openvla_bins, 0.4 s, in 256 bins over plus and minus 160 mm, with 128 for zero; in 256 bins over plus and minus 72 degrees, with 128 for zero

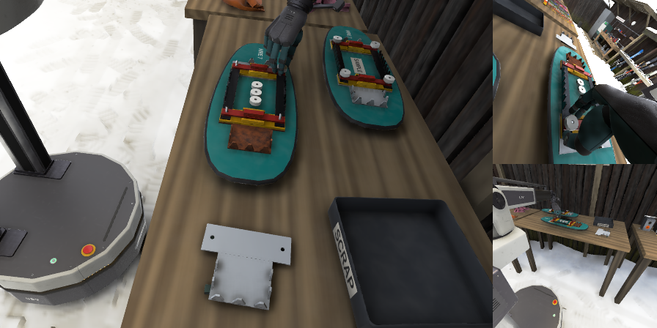R 95 -258 820, -9 67 73, -56 57 -60, 32, tips 15 24 122, 24 70 123, 7 71 123, -9 32 78, -18 32 70. Base. Camera 1338, 10 -67 -73

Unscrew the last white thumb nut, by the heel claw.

128 128 128 128 129 130 88 128 128 128 128 128 128 128 128 128 128 128 128 128 128 128 128 128 128
